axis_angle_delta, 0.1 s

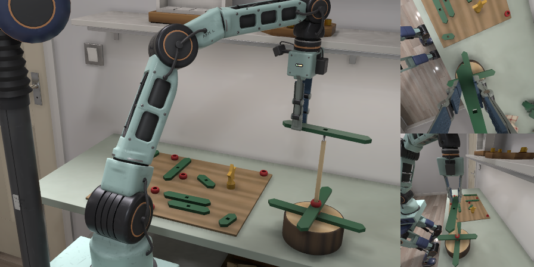R 459 -274 337, 0 0 -100, 99 -13 0, 29. Base. Camera -661 -467 746, 85 36 -38, 39 -92 2

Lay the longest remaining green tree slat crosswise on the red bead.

position: 0.0 0.0 -0.5; gripper: 2.0
